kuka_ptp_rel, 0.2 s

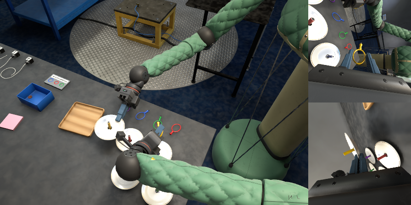R joints 29 15 -38 85 60 -35 63, 899 65 112, 56 75 -36, -29 -23 -93, 2. L joints 58 42 -72 76 -49 89 -40, 771 195 172, -54 -72 -45, -62 -2 78, 39. Torso joints 835. Camera 879 631 887, -14 -62 -77, -98 22 0

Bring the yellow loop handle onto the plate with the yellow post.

R: PTP_REL {A1 -0.25, A2 0.22, A3 0.15, A4 0.38, A5 -0.44, A6 -0.08, A7 0.42}
R: GRIP(0.4)
L: PTP_REL {A1 0.95, A2 0.02, A3 -0.60, A4 0.49, A5 0.26, A6 -2.97, A7 8.26}
L: GRIP(29.2)
